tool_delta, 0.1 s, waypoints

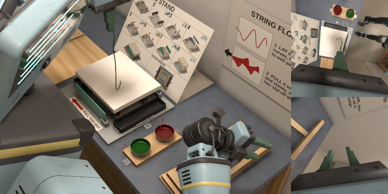R 314 839 655, 86 50 13, 49 -87 8, 42. L -107 624 948, 0 100 0, -80 0 -60, 0. Base. Camera 995, 0 69 72, 100 1 0

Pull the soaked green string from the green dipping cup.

R500500500500500500500 L500500516500500500500 B500500500
